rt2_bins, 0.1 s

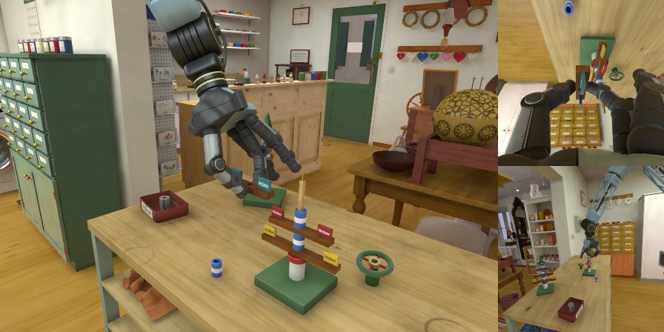R 440 -491 214, -16 -46 -87, 92 -40 4, 15, tips 0 -20 176, 30 99 175, 0 18 178, -30 102 173. Camera -91 -700 431, 89 34 -31, 37 -93 1

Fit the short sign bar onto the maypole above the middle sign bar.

0 128 116 139 128 128 128 254 128 128 128 128 127 128 128 128 128 128 127 129
